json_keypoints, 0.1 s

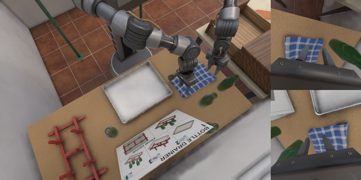R 672 -27 863, 29 -2 -96, -95 8 -29, 44. L 689 184 864, 29 -3 -96, 95 -7 29, 44. Base. Camera 786 -405 1678, -31 15 -94, 57 82 -5
{"right": {"points": [637.2, -24.2, 977.9, 702.6, -29.1, 872.5, 641.8, -24.1, 853.8]}, "left": {"points": [654.0, 187.3, 978.3, 719.5, 181.8, 872.9, 658.0, 186.5, 854.1]}, "base": [0.0, 0.0, 0.000]}

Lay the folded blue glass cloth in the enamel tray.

{"right": {"points": [603.5, -21.2, 1001.7, 648.1, -23.9, 885.9, 584.8, -19.3, 879.0]}, "left": {"points": [619.2, 190.1, 1002.9, 664.8, 186.6, 887.4, 601.0, 191.5, 880.0]}, "base": [-0.1, 0.0, 0.000]}
